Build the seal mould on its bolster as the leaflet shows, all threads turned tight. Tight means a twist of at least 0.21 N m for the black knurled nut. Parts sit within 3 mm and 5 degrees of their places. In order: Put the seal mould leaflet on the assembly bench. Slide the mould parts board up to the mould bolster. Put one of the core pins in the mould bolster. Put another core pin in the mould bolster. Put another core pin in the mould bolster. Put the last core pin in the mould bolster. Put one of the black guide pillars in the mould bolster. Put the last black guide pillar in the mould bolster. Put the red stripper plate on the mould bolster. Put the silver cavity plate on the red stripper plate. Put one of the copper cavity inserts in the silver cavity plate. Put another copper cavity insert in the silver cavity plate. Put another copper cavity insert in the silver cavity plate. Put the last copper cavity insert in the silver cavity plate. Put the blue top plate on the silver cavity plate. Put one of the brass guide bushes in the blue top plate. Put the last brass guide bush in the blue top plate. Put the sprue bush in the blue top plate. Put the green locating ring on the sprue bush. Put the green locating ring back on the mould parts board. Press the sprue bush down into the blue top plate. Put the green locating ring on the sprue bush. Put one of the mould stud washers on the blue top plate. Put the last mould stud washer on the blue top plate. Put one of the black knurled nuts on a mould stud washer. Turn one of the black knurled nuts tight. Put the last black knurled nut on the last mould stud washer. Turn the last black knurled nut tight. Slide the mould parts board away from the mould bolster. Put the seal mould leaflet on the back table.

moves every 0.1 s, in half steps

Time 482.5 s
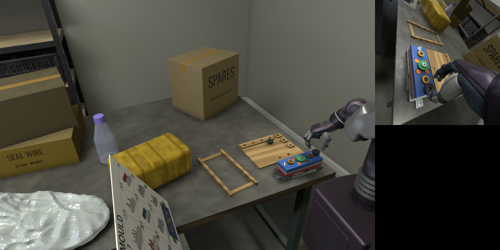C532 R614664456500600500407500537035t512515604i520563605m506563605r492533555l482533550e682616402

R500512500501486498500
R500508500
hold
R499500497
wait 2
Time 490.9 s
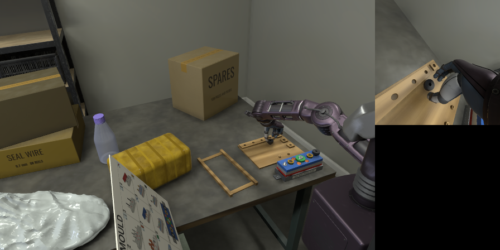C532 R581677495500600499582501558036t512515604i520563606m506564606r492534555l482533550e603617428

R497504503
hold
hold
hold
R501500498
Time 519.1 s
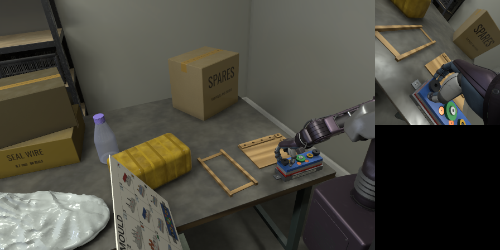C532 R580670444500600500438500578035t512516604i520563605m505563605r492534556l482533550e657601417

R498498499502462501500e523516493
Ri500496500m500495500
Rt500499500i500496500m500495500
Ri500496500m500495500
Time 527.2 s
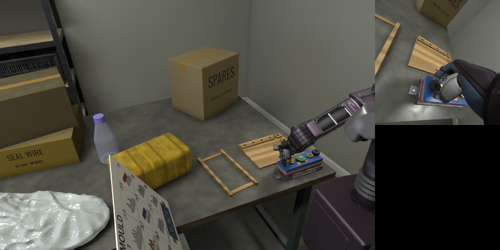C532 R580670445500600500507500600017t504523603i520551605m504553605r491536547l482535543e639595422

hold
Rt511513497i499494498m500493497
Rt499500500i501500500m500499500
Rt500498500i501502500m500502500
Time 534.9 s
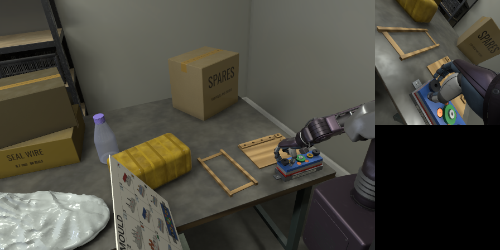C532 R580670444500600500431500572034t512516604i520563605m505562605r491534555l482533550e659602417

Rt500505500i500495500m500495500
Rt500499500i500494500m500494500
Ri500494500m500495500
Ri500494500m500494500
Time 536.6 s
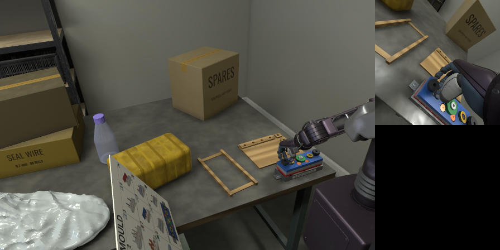C532 R581670445500600500460500592011t504525602i519552606m501545603r492533550l482533544e654603420

R489498490500536500500
R486498491500536500500t518533483i496476488m502489494r500501499l500501499
R484500491500536500500e456482511
R484498491500536500500t514532485i496481491m500486492e448470506
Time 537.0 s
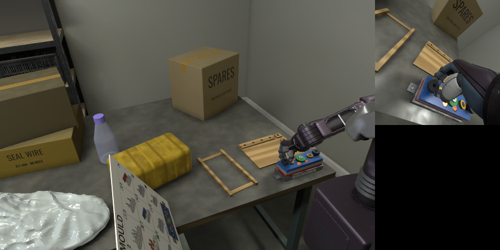C532 R581670446500600501485499599009t502527602i520550605m507547604r492534548l482534543e647600422

R480498489498534499500e444464503
R480498491497532501500t515529486r500501499e448466499
R482498492499520502500t518528486i491482493m501482491e463476498
R486498491500508500500t519520490e482490498
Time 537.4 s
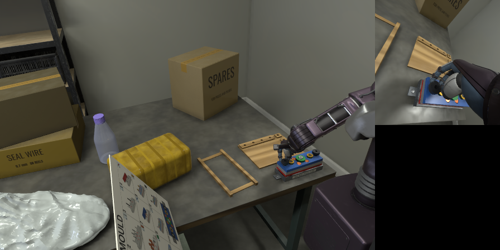C532 R580670446500600500507500600000t498545594i524543603m502548604r492535547l482535543e638594422

R487498489t517514494i492485494m502481491r499501500
hold
Rt517514494i492483492m499478489
R489496488
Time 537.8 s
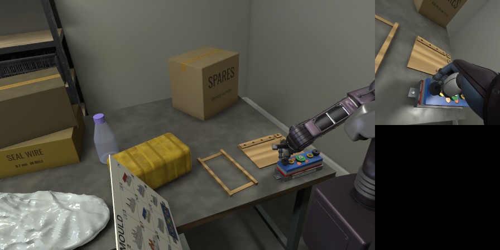C532 R580670446500600501508499600000t498548594i522543605m504548606r491536547l482535543e637594421

R489494488t517514493i493482491m499477488e495490496
Rt512507496i495487493m498479488e493488496
Rt508491505i500504501m498491494r500500502l501499503
Rt504471510i504527507m499506497r500498507l501498506
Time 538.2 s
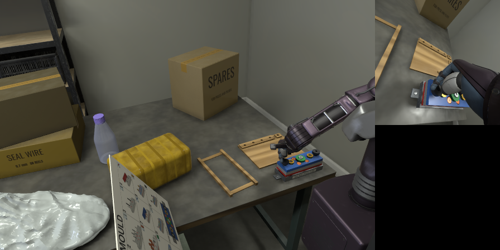C532 R578669445500600501507499600000t508552594i516531599m506552608r491536548l482534543e636592421

Rt503464510i504528506m500511497r500499505
R504500495t503465510i504529505m499511498
Rt503463508i502531502m499509499r500500502
Rt501464506i500511500m499503500l500500501
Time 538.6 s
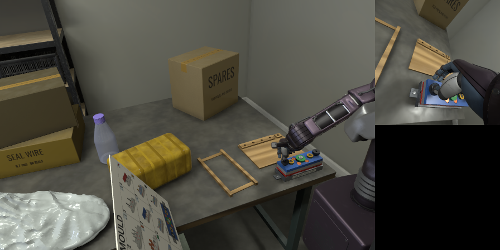C532 R579668445500600501507499600018t513532600i521563605m505564605r491534553l482533549e637591420

Rt501466503i499501500l500500501
Rt502469502m500499500r500500501l500500501
Rt500497500
Rt498512500
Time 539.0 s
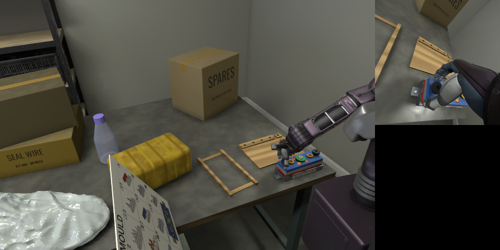C532 R579670445500600500507500600051t514500604i520564605m505564605r491534555l482532550e637592421

Rt498515500i500499500
Rt499509500
Rt500504500
hold
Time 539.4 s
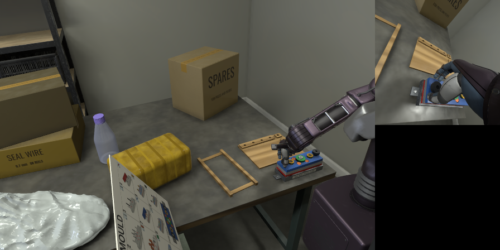C532 R579669445500600500507500600036t513515604i520563605m505564605r491534555l482532550e637592421

hold
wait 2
R499492497
R499484497
R499480497
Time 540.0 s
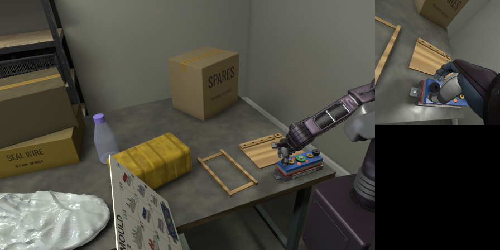C532 R579667444500600500507500600036t513515604i520563605m505564605r491534555l482532550e637591420

R498482499
hold
hold
hold
R501494498500494500500
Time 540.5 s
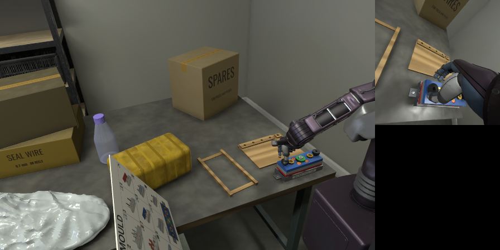C532 R579666445500600500507500600036t513515604i520563605m505564605r491534555l482532550e637590419

R501488498500486500500
R501488498500474500500
R501494498500464500500
R501498498500460500500e537504489
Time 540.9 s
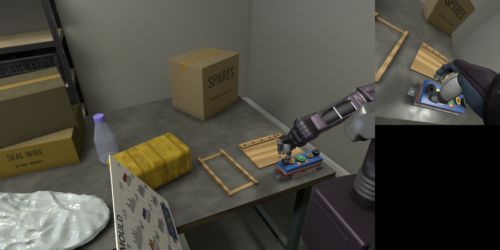C532 R579664445500600500490500600036t513515604i520563605m505564605r491534555l482532550e643591418

R501498498500460500500
R501496498500460500500
R501498498500460500500
R501500498500460500500e542526495
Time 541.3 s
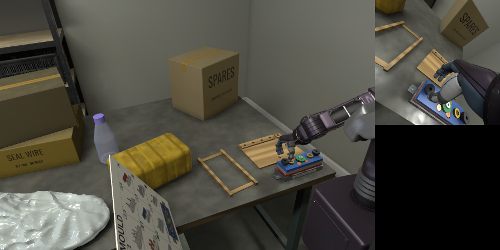C532 R580664444500600500462500593036t513515604i520563605m505564605r491534555l482532550e651592416

R501500498500460500500
R503498499500460500500
R501500498500460500500
R500500500502462501500
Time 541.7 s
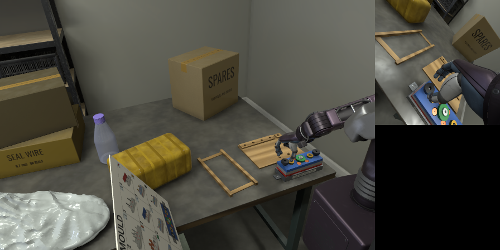C532 R580664444500600500437500578036t513515604i520563605m505564605r491534555l482532550e657596415

R500502500500468500500e522522499
R500506500500476500500
R501510498500486500500e513524504
R501508498500494500500
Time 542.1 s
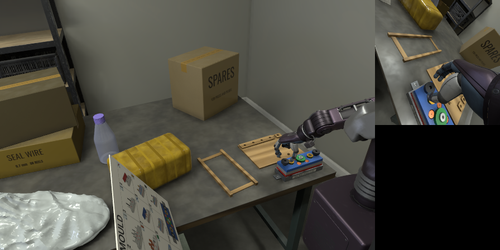C532 R580665445500600500424500565036t513515604i520563605m505564605r491534555l482532550e661600415

hold
hold
hold
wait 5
R497508497
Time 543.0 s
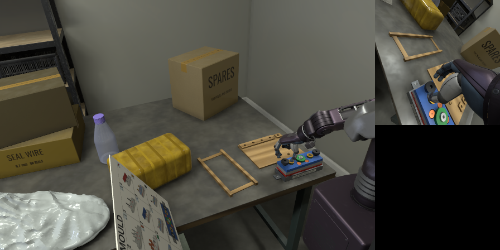C532 R581665445500600500424500565036t513515604i520563605m505564605r491534555l482532550e661601415

R497516497
R499520497
R499518497
R499510497
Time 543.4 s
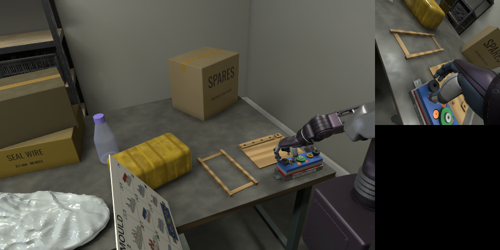C532 R580669444500600500424500565036t513515604i520563605m505564605r491534555l482532550e661603416

hold
hold
R497502497500502500500
R495502496500506500500t500504500i500495500m500496500
hold
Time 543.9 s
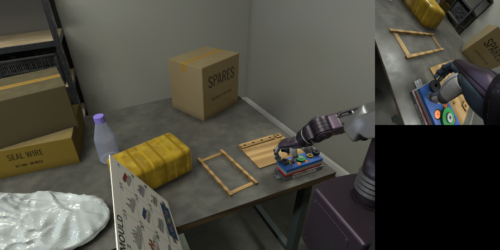C532 R580670444500600500425500566034t513516604i520562605m505563605r491534555l482532550e660604416

Rt500504500i500495500m500496500
Rt500504500i500495500m500496500
Ri500495500m501496500
Rt500501500i500495500m501496500
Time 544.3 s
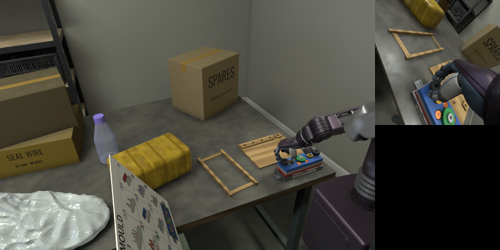C532 R580670444500600500425500567024t513520604i520555605m505558605r491534555l482532550e660604417

Rt500499500i500495500m500496500
Ri500497500m500495500
Rt500509498i499497499m500497499
Rt502525492i498490496m499492496r500500498l500501498
Rt504536484i497484493m499486492l501500498
